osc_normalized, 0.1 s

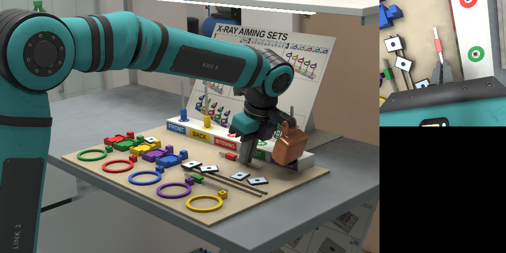R 671 279 24, -12 30 -95, 94 35 0, 4. Camera 92 -961 545, 32 90 -31, 94 -35 -4

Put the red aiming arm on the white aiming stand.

[0.000, 0.000, 0.019, 0.000, 0.000, 0.000, 1.00]
